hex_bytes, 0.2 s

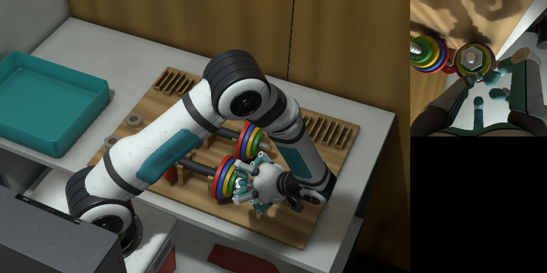R 54 1232 996, -64 58 51, -77 -53 -37, 20, tips 0 0 146, 25 -8 108, 16 22 108, -16 22 108, -26 -9 109. Base. Camera 1354, -2 73 69, 100 3 0

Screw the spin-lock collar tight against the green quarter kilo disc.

7957AE80C7D482B7C4DF0800800800800800800800800800800800800800800800800800800
